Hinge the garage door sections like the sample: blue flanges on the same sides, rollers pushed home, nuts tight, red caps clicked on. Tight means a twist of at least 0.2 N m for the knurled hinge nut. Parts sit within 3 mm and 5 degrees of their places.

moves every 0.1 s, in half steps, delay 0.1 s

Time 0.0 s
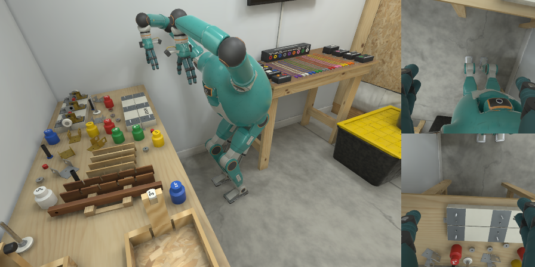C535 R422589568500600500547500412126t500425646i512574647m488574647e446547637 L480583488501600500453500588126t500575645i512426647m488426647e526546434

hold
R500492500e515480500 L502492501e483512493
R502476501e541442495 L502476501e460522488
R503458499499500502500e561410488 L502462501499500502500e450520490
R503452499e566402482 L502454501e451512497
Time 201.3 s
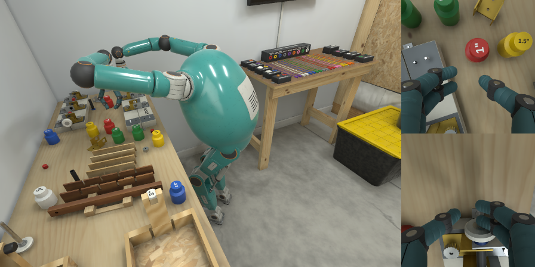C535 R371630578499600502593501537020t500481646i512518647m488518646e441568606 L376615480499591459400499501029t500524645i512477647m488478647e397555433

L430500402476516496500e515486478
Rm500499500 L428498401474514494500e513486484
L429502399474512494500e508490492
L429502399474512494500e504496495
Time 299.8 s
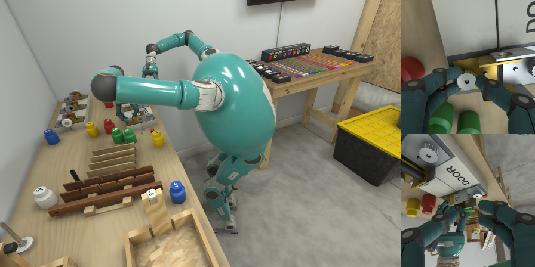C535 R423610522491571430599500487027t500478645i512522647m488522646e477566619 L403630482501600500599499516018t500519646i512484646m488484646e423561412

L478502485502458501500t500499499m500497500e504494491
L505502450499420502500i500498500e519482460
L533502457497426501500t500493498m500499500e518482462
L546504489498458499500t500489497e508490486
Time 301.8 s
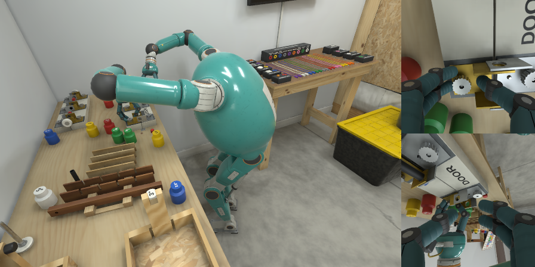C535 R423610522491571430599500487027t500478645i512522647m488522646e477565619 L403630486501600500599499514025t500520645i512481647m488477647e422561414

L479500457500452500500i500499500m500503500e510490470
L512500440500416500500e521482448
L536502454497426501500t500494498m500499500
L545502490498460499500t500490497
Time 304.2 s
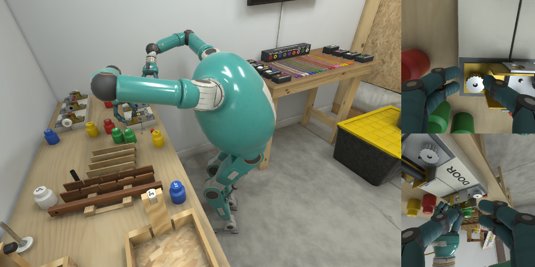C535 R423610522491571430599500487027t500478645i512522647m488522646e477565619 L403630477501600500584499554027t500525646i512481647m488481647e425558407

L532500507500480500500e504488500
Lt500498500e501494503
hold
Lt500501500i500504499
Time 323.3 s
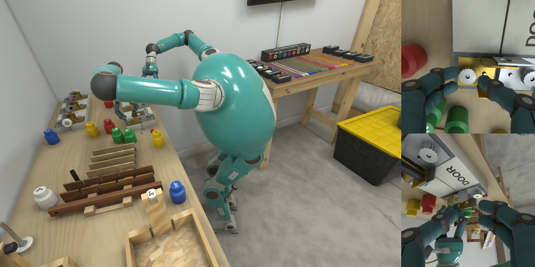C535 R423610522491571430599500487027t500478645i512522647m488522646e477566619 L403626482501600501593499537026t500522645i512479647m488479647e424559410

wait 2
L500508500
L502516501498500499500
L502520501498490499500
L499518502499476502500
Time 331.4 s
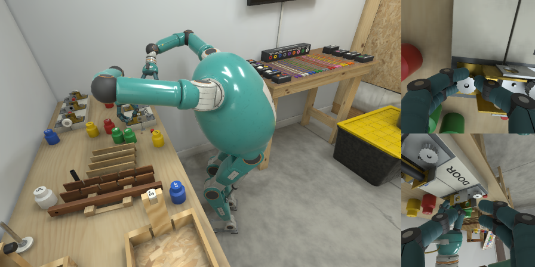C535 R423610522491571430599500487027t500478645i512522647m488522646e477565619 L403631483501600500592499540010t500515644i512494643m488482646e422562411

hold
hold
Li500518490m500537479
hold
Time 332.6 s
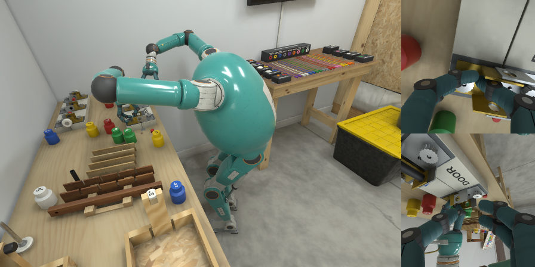C535 R423610522491571430599500487027t500478645i512522647m488522646e477565619 L403631483501600501585498553011t500519644i512505637m488477647e423562410

L496496490498506499500i500476509
L494498489497470501500i500474509
L494500489499458502500i500472509
L493500486499474502500i500469509
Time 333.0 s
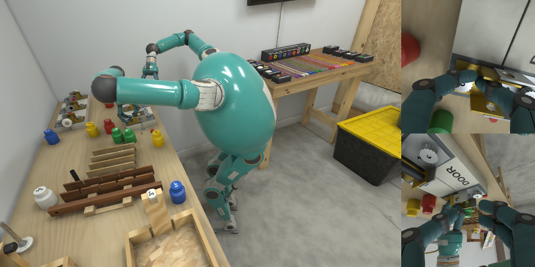C535 R423610522491571430599500487027t500478645i512522647m488522646e477565619 L404631483501600502578498563012t500517644i512503638m488474647e423562411

Li500466510m500505499
L491500485498494499500i500463510
Li500461510m500507499
Lt500502501i500458510
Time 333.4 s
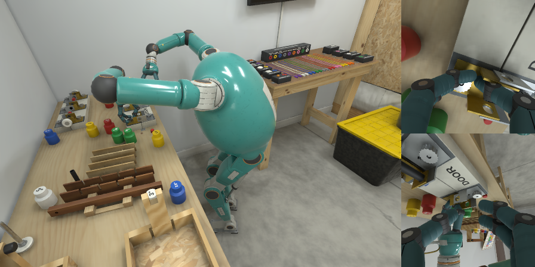C535 R423610522491571430599500487027t500478645i512522647m488522646e477565619 L404631483502600502578497563011t500516643i512502638m488474647e423562410

L488502482t500500502i500478511m500502499
L484502476t500500502i500484509m500502499
L482502475t500499502i500485509
L486502477496494500500t500497501i500483509
Lt500489496i500490507m500510498
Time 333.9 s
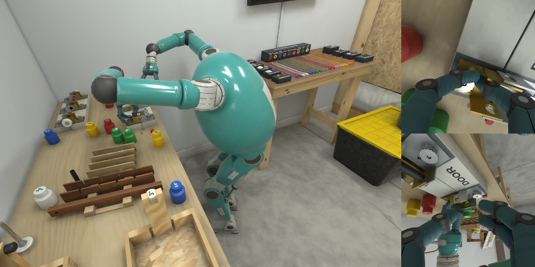C535 R423610522491571430599500487027t500478645i512522647m488522646e477565619 L403631482502600502577497564008t500517646i512508637m488475646e423562410

Lt500473485i500500501m500522492
Lt500461472i500510494m500533486
Lm500528487
L492502484497506501500t500461474i500510495e502492494
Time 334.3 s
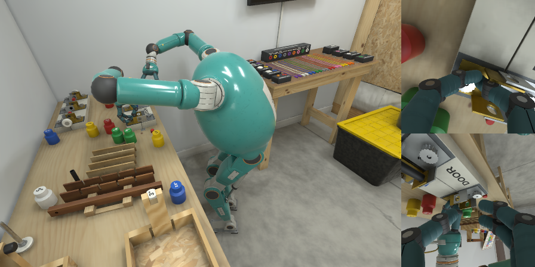C535 R423610522491571430599500487027t500478645i512522647m488522646e477565619 L403631482502600502576498564002t500515645i512510637m488482645e423562410

L490502483497520501500t500463476i500508496
L490500483497530501500m500526489
L490500483497534501500t500465477i500506496m500525489
L491502481497530501500t500466479i500505497m500523490
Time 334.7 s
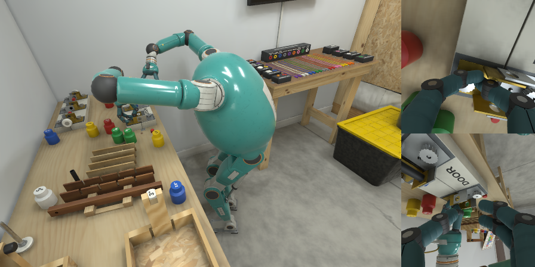C535 R423610522491571430599500487027t500478645i512522647m488522646e477565619 L403631482502600501587498549002t500515645i512511637m488482645e423562410

L499500497500498500500t500467481i500504498m500522491
hold
Lt500468481m500523490
hold
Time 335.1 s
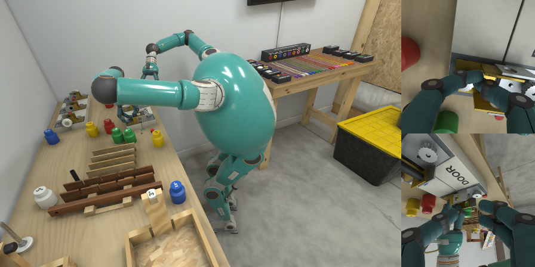C535 R423610522491571430599500487027t500478645i512522647m488522646e477565619 L404631482502600502587497549001t500514645i512511638m488481645e423562410

hold
Lt500472484m500523491
L493496497t500487494i500502499m500511497
L493492497t500501500i500499500m500500501
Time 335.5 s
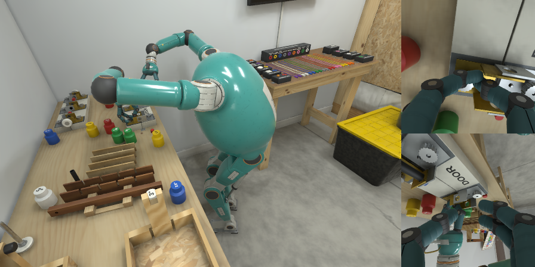C535 R423610522491571430599500487027t500478645i512522647m488522646e477566619 L404631482502600501587498549002t500514645i512511638m488480646e423562410

L494490498t500501500i500498500m500498500
L496486498t500502500i500496501m500497500
L498484499t500502499i500495501m500495499
L498490499t500504499i500483505m500494500
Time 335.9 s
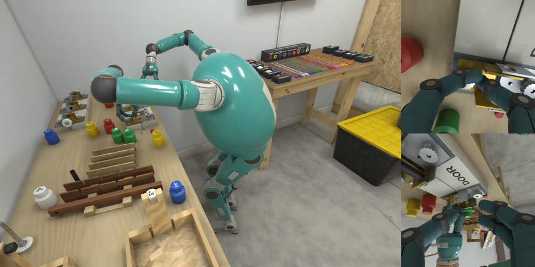C535 R423610522491571430599500487027t500478645i512522647m488522646e477565619 L403629482502600501587498549008t500518646i512508638m488478646e423561410

Li500477507m500497501
Lt500503500i500477507m500500501
Li500483505m500504501
L500498500500504500500
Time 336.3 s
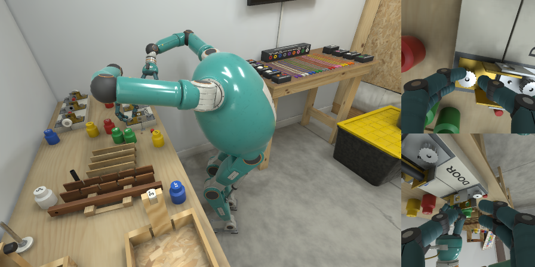C535 R423610522491571430599500487027t500478645i512522647m488522646e477566619 L403628482502600501587498549025t500522645i512483646m488476647e423561410

L500494500500516500500i500495501
L501488498499528502500m500502500
L501490498499522502500
hold
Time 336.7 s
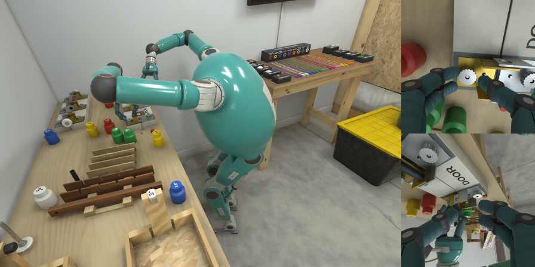C535 R423610522491571430599500487027t500478645i512522647m488522646e477565619 L403626482501600501593499536025t500522645i512480646m488479647e423560409

Li500499500
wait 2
L502508501
L501516503497498501500
L501520503497488501500
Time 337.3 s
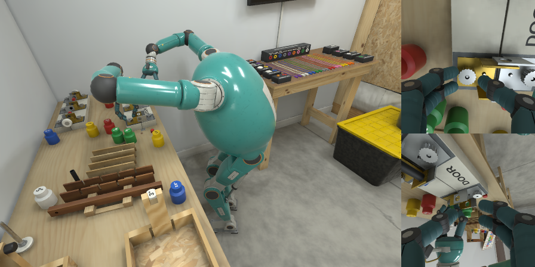C535 R423610522491571430599500487027t500478645i512522647m488522646e477566619 L403629482501600500593499538026t500522645i512479646m488479647e423561410

L501518503498474499500
L500514500500456500500e498494504
L500508500500448500500
L500504500500464500500
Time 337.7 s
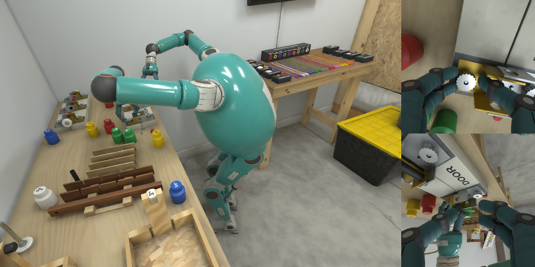C535 R423610522491571430599500487027t500478645i512522647m488522646e477566619 L403631482501600500577500564026t500522645i512479646m488479647e423561411

hold
hold
L497500501500500500500
Lt500497501i500504500m500505500
Lt500496501
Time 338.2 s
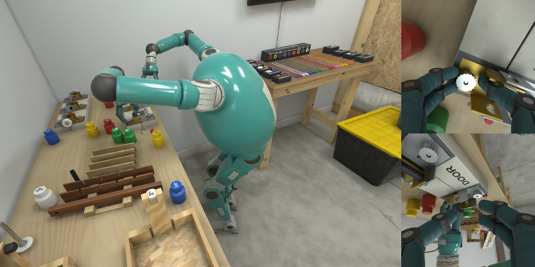C535 R423610522491571430599500487027t500478645i512522647m488522646e477566619 L403631482501600500575499566025t500521645i512480646m488480647e423561411

L496500500i500504500m500505500
Lt500495500i500504501m500500499
Lt500499499i500504500
Lt500499499i500505500
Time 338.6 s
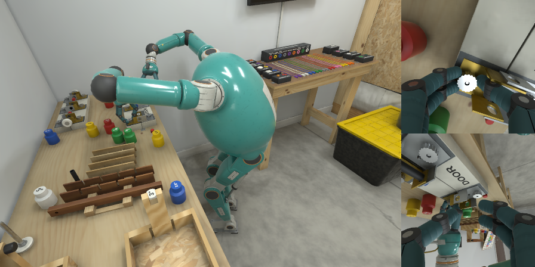C535 R423610522491571430599500487027t500478645i512522647m488522646e477566619 L403631482501600500575499566019t500518646i512484647m488481647e423561411

Lt500483492i500511495m500515495
Lt500467482i500522489m500528489
L500500500500502500500t500458471i500530482m500536482
L500498500500514500500t500463477i500525487m500531485
L501498498500526500500t500469482i500520491m500528488
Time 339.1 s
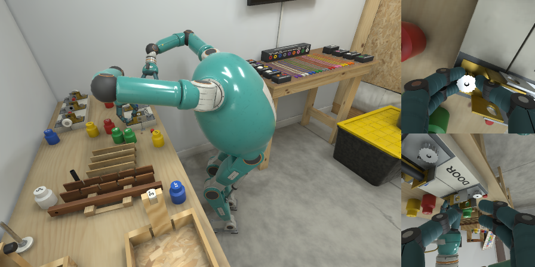C535 R423610522491571430599500487027t500478645i512522647m488522646e477566619 L403631482501600500576499565013t500516645i512489645m488483646e423561411

L501498498500534500500t500467480i500521489m500530486
L500498496498536499500t500464476m500534482
L500498494500536500500t500461472i500519489m500537479
L500498494500534500500
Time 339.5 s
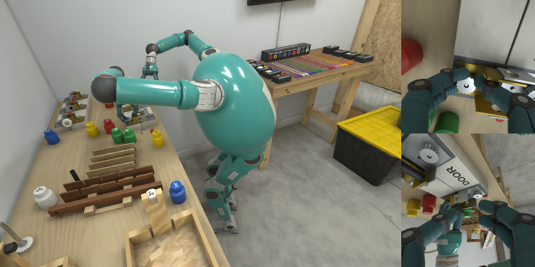C535 R423610522491571430599500487027t500478645i512522647m488522646e477566619 L403631483501600500591499542010t500515644i512495643m488482647e422562411

L501500498500498500500t500461473i500517491m500538479
Lt500464475i500508495m500538479
hold
hold
